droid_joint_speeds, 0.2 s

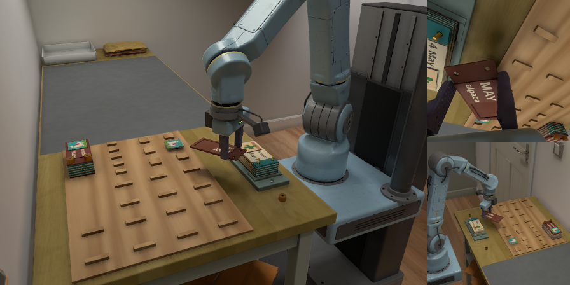R joints -28 10 -13 120 -12 57 50, 425 111 866, 1 1 -100, 79 61 1, 57. Torso joints 334. Camera 714 749 1247, -34 -83 -45, -92 38 -1

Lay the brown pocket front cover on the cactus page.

[-0.23, -0.37, -0.16, 0.50, -0.03, -0.17, 1.71, 0.27, 0.000]
